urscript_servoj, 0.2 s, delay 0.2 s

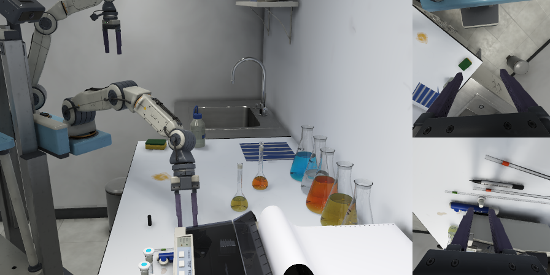R joints 92 65 51 -24 44 52, 186 -862 73, -30 -35 -89, 77 -64 0, 31. L joints -33 11 63 0 106 33, 585 -18 466, 0 0 -100, 0 100 0, 80. Torso joints 779. Camera -546 -1589 684, 71 63 -32, 66 -75 -1
servoj([1.6079, 1.1365, 0.8872, -0.4187, 0.7715, 0.9032]) # right
rq_move(155) # right
servoj([-0.5837, 0.1850, 1.1077, 0.0009, 1.8484, 0.5840]) # left
rq_move(0) # left
set_torso([0.779])

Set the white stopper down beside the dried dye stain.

servoj([1.6108, 1.1577, 0.8615, -0.4257, 0.7710, 0.9134]) # right
servoj([-0.5844, 0.1855, 1.1074, 0.0000, 1.8487, 0.5844]) # left
